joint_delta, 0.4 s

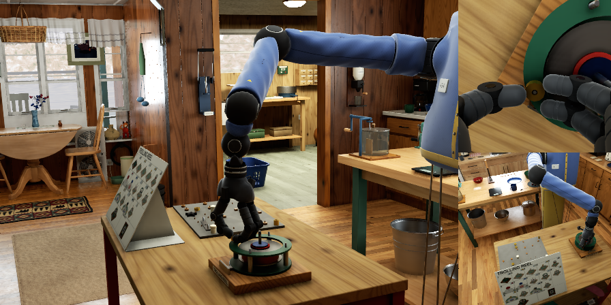R joints 99 7 -118 83 -65 9 35, 823 70 933, 3 -3 -100, -66 75 -4, 16, tips 0 -21 159, 15 18 160, -15 18 160. Torso joints 798. Base. Camera 1013 1394 1396, -13 -98 -17, -99 14 -3

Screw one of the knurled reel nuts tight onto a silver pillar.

R546483421527596535063498t500502499i500501500m500500500 B500500500
